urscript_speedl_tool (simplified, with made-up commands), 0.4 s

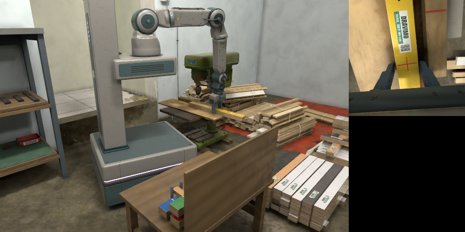R 267 510 1574, -1 99 15, 76 -9 64, 50. Base. Camera 831, 0 33 94, 100 1 0

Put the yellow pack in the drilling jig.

speedl(in_tool([0.031, 0.015, -0.017, -0.34, 0.45, 0.11]), a=5)
rq_move(140)
set_base([0.000, 0.000, 0.000])
